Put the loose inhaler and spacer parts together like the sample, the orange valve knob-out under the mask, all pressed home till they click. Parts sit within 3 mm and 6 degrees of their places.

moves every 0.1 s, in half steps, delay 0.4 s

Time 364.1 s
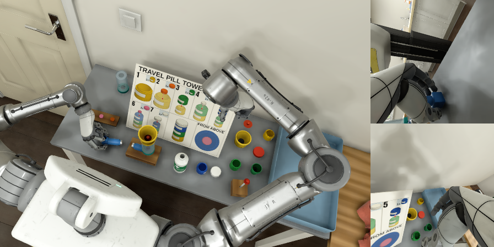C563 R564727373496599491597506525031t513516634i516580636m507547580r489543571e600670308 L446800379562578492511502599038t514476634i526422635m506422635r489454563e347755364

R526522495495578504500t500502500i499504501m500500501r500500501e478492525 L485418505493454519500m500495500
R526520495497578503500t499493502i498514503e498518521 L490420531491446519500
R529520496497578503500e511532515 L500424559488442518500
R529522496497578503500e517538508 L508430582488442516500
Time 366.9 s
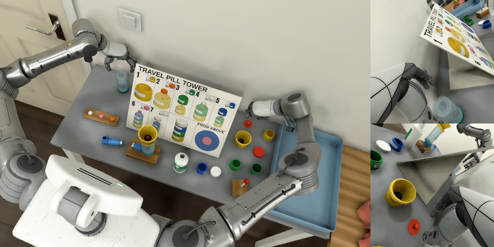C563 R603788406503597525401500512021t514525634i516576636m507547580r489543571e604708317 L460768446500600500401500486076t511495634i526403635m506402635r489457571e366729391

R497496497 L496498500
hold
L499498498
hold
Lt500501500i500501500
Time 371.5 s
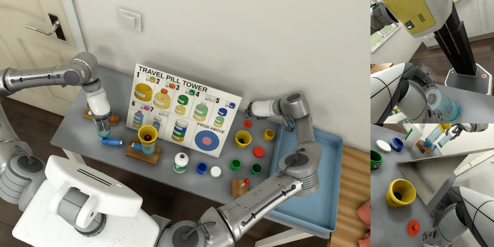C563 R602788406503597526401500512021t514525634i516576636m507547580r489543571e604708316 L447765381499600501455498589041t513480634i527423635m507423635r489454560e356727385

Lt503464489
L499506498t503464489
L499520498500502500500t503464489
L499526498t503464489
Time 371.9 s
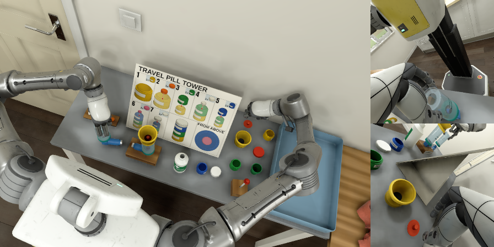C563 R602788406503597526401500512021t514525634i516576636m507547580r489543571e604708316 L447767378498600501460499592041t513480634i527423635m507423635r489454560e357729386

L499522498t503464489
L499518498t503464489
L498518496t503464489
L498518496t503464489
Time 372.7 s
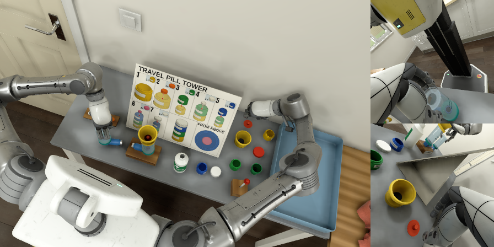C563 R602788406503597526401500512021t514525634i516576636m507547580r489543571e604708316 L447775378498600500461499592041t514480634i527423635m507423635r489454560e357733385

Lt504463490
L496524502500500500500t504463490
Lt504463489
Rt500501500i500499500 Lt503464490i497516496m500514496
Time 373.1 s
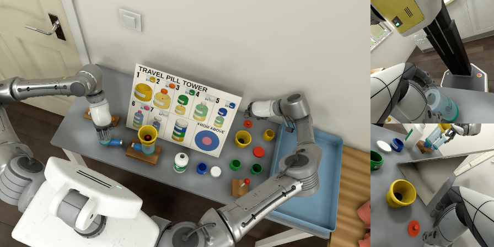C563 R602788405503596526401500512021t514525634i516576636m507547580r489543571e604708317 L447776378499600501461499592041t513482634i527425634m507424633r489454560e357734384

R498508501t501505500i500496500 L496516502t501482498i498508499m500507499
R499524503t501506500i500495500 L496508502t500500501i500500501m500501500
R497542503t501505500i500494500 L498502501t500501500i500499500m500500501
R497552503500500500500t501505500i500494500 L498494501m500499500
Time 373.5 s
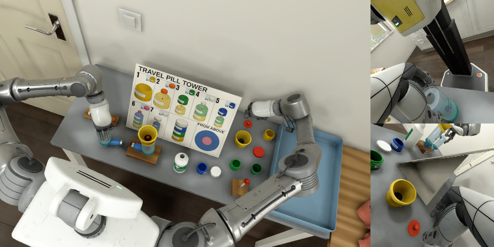C563 R602788405503597526401500512021t514525634i516576636m507547580r489543571e603708317 L447777378499600501461499592041t513482634i527425634m507424633r489454560e357735384

R497548499i500494500 L497490499t500500499i500499499
R498534496t501504500i501494500e487526515 Li500499500m500499500
R499520494t501504500i501494500 L498494495t499503500i500494500m500495500r500501501
Rt501504500i501494500 Lt499506500i499490501m500490501r500502505
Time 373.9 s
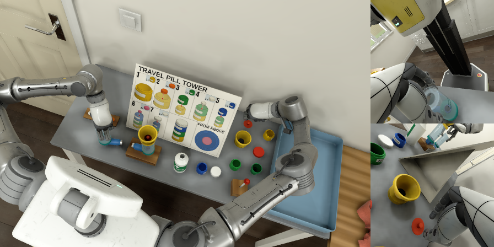C563 R602795406503597526401500512012t515531634i517571636m507547580r489543571e603712318 L447777379499600501461499592045t513484634i527423635m507423634r489454560e357735384

Rt500504500i500494500 L499484498t499505500i499490500m500490501r500501506
Rt500501500i500496500 L500462500t500501500i499494500r500501506
Rt501505499i501495498m500500499r500500499 L498440501497492499500r500501506
Rt501508497i502493496m500500496r500500497 L496424500495482498500
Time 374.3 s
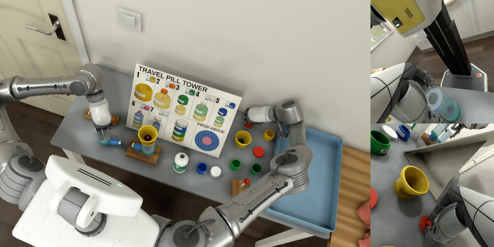C563 R602802406503597526401500512003t516536634i517563636m507547580r489543571e601718320 L447776378499600501461499592051t513486634i527419635m507419634r489454561e357734384

Rt501508497i501493497 L483422506494468496500m500499500r500501503
Rt501509498i501491498m500500497r500500497 L465430514492458497500
Rt501509498m500500497r500500497 L445452525492450497500r500500501e425434440
Rt501509498m500500497r500500497 L436480538494448496500
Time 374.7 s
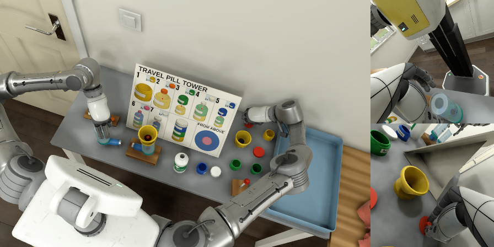C563 R602802406503597526401500512001t516536635i517561636m507547580r489543571e601718320 L447766379499600500457500590062t512489634i526411635m507411635r489456569e357730385

L429504547497448497500
Rt500508498i501493497m500500497r500501497 L427518552499448498500
Rt501509498m500500497 L423528559503446501500
Rt501509497i502492497r500501498 L417538564503442503500
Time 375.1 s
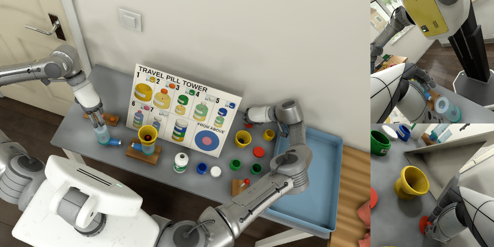C563 R602802406503597526401500512001t516537635i517560636m507547575r489543567e601718320 L439754383503600495431505572062t512489634i526411635m507410635r489457571e345717377

Rt501508498i501493498m500501498r500501499 L416540562504442505500
Rt500508498i501492498r500501499 L419538558504446509500
Rt501509498 L434532547504456509500
Rt500508498i501493498 L453524532503468507500
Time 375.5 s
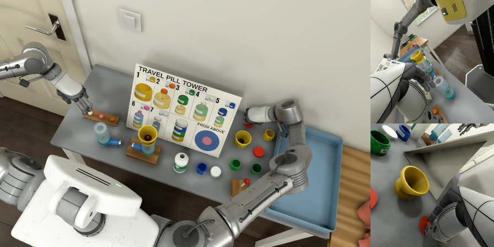C563 R602802406503597526401500512001t516537635i517560636m507547571r489544563e601718320 L423758395505600496408506540062t512489634i526411635m507410635r489457571e331703360

Rt500509497i501492497 L474512516502482504500
Rt501509497 L491504504
Rt501509497 L499500498503498501500
Rt500509498
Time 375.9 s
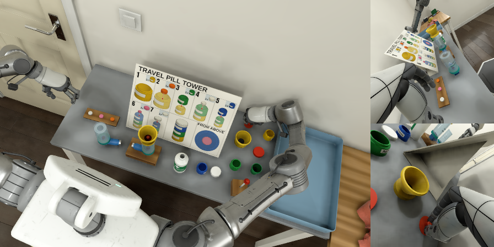C563 R602802406503597526401500512001t516537635i517560636m507548570r489545562e601718320 L407766407501600499400501504062t512489634i526411635m507410635r489457571e327690350

hold
hold
hold
hold
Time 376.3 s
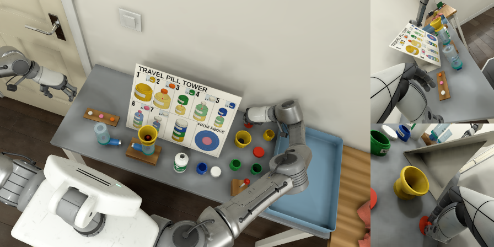C563 R602802406503597526401500512001t516537634i517560636m507548570r489545562e601718320 L405768409500600500400500498062t512489634i526411635m507410635r489457571e327687348

L500498496
Rt500509497
Rt500509497
Rt500509497
Rt500509498
R501494497t500509498
R501474493504496500500t500509498
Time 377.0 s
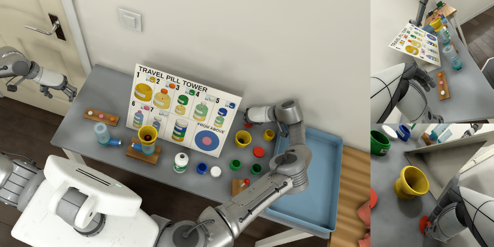C563 R602802406503597526401500512001t516537634i517560636m507548570r489545562e601718320 L405768408500600500400500499062t512489634i526411635m507410635r489457571e327686348

R502452484509492500500t500508498i501493498
R500432465512486501500t500506498i501495498m500499501r500500501
R498420446512484501500t500506498m500499502
R489410437512484503500t500506498m500499502r500499502
R480410432508484503500t500506499m500500502
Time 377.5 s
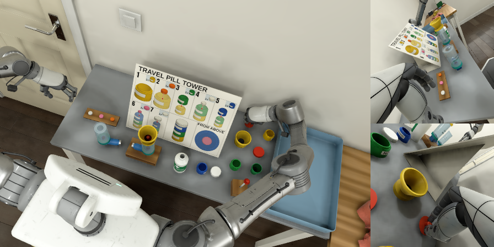C563 R602800406503596527401500511001t516537635i517560636m507548570r489545562e602716319 L405768409500600500400500499062t512489634i526411635m507410635r489457571e327686348

R472416438505486502500t500507498i501493498
R465422446503490503500t500508498i501492498
R452420447502490504500t500508498m500500499r500501499
R439416446501488502500t500508497i502490497m500500498
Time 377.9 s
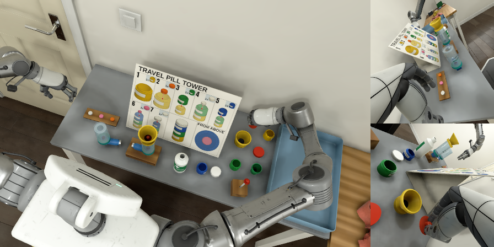C563 R600782395498593536400499499001t516537634i517561636m507547572r489545564e609703306 L405767408500600500400500499062t512489634i526411635m507410635r489457571e328686348

R424418448501488502500t500509497r500501498e498448457
R412424454499490503500t500509497i501491497m500500498e494452468
R402432463496490502500t500509498e492460482
R395438471496490502500t500508498e491466495
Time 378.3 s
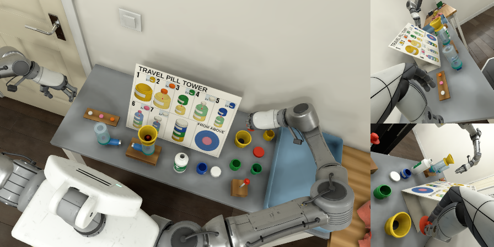C563 R592764384495592539400498491001t516538635i517561636m507548572r489545564e613691291 L405768409500600500400500499062t512489634i526411635m507410635r489457571e327687348

R387448478498490501500t500509498e489470509
R383454484498492501500t500509497e487472521
R381464488496492502500t500509497e483474536
R378472491496492502500t500509497e478472549
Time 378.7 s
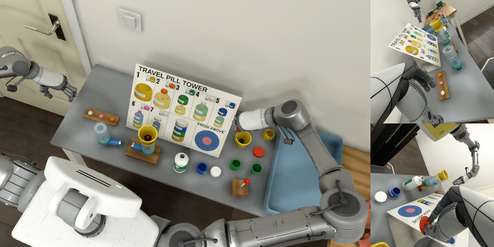C563 R573749375492592538401499484001t516537634i517561636m507548570r489546562e612680282 L405767408500600500400500499062t512489634i526411635m507410635r489457571e328687348

R378478496496492502500t500509498
R377484500496492502500t500509498
R376492503498492501500t500509498
R375496506498494501500t500509497
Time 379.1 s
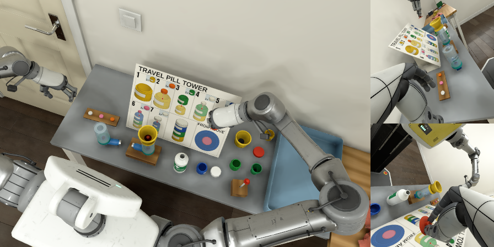C563 R551741372491593537402499479001t516537634i517561636m507548570r489546562e609673285 L405767408500600500400500499062t512489634i526411635m507410635r489457571e328687348

R374502508498494501500t500509497
R375508510496494502500t500509497
R377514509496494502500t500509497
R383518509498494501500t500509497e422490590
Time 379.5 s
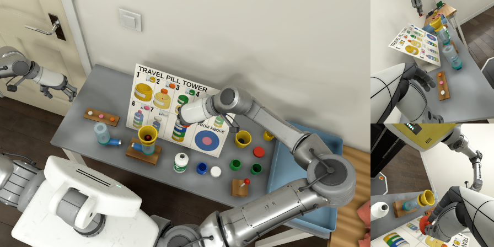C563 R521738373489594534404499473001t516537635i517561636m507548570r489546562e603668299 L405768409500600500400500499062t512489634i526411635m507410635r489457571e328687348

R397520509498494501500t500509498e424494580
R407522507498496501500t499509498e429504571
R411526507498496501500t499509498e430514569
R411530507497496499500t499509497e427518566
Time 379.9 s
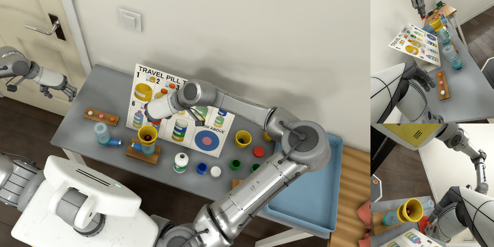C563 R495740375488595530405498469000t516537634i517561636m507548570r489546562e590664319 L405768409500600500400500499062t512489634i526411635m507410635r489457571e328687348

R408538506497496499500t499509497
R406542505500496500500t499509497
R413544502500496500500t499509497
R425544499498496501500t499509497
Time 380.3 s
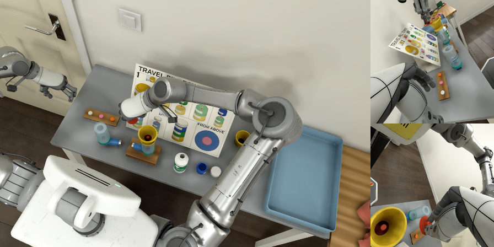C563 R475746377488595528406498465001t516537635i517561636m507548570r489546562e574663334 L405768408500600500400500499062t512489634i526411635m507410635r489457571e328687348

R437542497498496501500t499509497
R449536499500498500500t499509498
R462530497500498500500t499509498
R472522495t499509498
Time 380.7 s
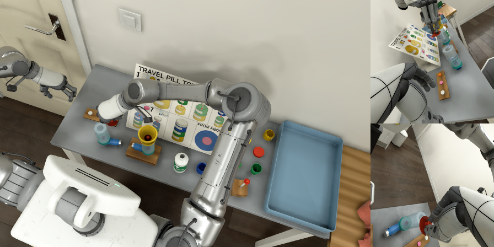C563 R456755378489596525407499462001t516537634i517561636m507548570r489546562e557667347 L405768409500600500400500499062t512489634i526411635m507410635r489457571e328687348

R485510496500500500500t499506498i501493498
R496502495t499506498i501494498m500500501r500499501
R501498497t499506498m500500502r500499502
Rt499506498m500500503
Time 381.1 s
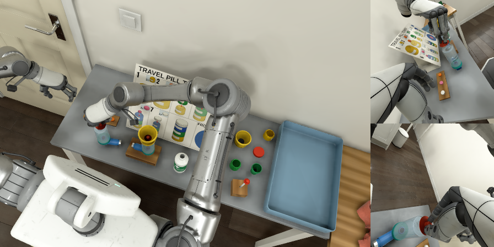C563 R446763379489596524408499460001t516537635i517561636m507548570r489546562e546673353 L405768409500600500400500499062t512489634i526411635m507410635r489457571e328687348

Rt499506498r500500502
Rt499506498
R503498497t499507498
Rt499507499
Rt499507499
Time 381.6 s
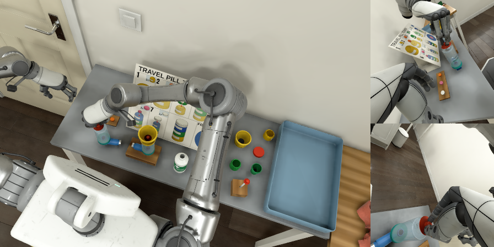C563 R444764378489596524408499460001t516537634i517561636m507548573r489545564e544674354 L405768408500600500400500499062t512489634i526411635m507410635r489457571e328687348

Rt499506498
Rt499506498
Rt499506498
R504506498t499506498
R506520499499500498500t499506498
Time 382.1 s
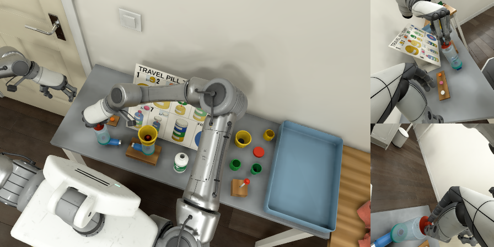C563 R445764378489596524408499460001t516537635i517561636m507548573r489545565e544674354 L405768408500600500400500499062t512489634i526411635m507410635r489457571e328687348

R506524499t499506498
R504520498t499506499
R503512497t499506499
Rt499507498
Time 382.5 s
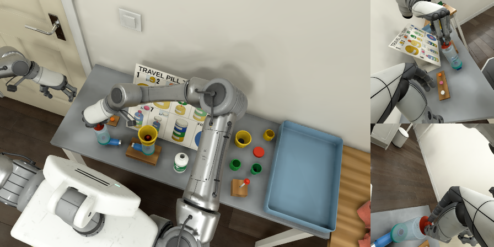C563 R445764378489596524408499460001t516537634i517561636m507548573r489545565e544675354 L405768408500600500400500499062t512489634i526411635m507410635r489457571e328687348

Rt499506498
Rt499506498
Rt499507498
Rt500503499i501497499
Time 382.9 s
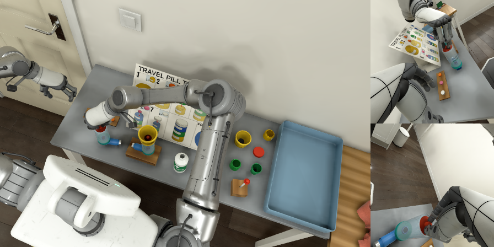C563 R445769379489597523408500461001t516537635i517560636m507548573r489545565e544677355 L405768409500600500400500499062t512489634i526411635m507410635r489457571e328687348

R501498497t500500501i500501500
Rt500499500
R501496497
Rt500499500i500501500
R501496497t500498500i500502500
R503482497500498500500t499495500i499506500m500500501r500500501
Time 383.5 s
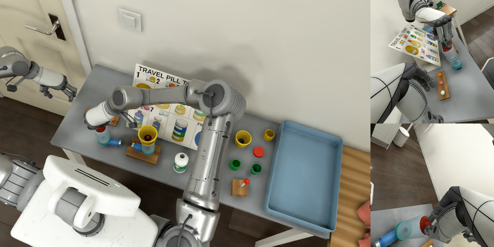C563 R445768379489597523408500460002t516536635i517561636m507548573r489545565e544677355 L405768409500600500400500499062t512489634i526411635m507410635r489457571e328687348

R505460498497494499500t499493499i499510499m500499503r500499503
R520442495495490498500t499491499i499511499m500499504r500499504
R541434493493486499500t498490500i499511500m500499504r500499504
R560436488493486499500t498489500i499511500m500500502
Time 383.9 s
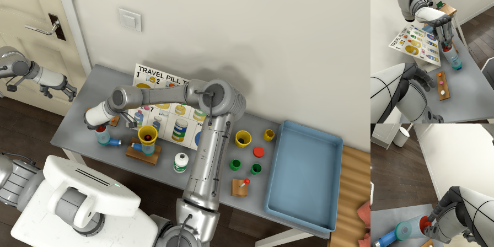C563 R445768379490597523408500460004t516535635i517562636m507548573r489545565e544677355 L405768409500600500400500499062t512489634i526411635m507410635r489457571e328687348

R575446486495488498500t498489500i500511500m500500502r500500502
R587454485495492498500t498489500i500511500r500500501
R602458483495492498500t498489500i500511500m500500502
R611464483497494497500t498490499i500511500
